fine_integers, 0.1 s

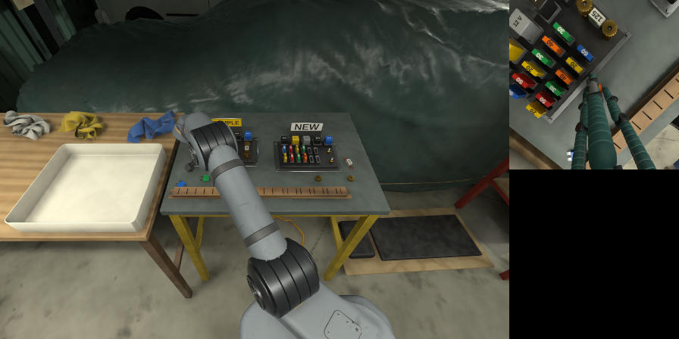R 675 298 24, 33 -23 -92, -11 -97 20, 35. Base. Head 0 49. Camera 18 169 754, 66 0 -75, 0 -100 0
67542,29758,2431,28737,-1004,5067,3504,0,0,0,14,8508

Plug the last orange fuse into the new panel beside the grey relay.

67544,29756,2885,28732,-1008,5071,3315,-2,-4,0,22,8508
